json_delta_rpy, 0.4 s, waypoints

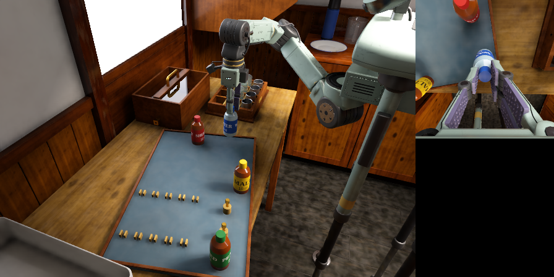R 532 193 162, 0 0 -100, 22 -98 0, 20. Base. Camera 120 952 665, 45 -67 -59, -83 -55 -1

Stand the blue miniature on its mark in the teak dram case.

{"arm": {"position": {"x": 77.2, "y": -116.9, "z": 41.1}, "rotation": {"roll": -0.2, "pitch": -0.1, "yaw": 0.0}, "grip": 0.12}, "base": {"forward": 0.1, "left": -0.1, "turn_left": 0.0}}
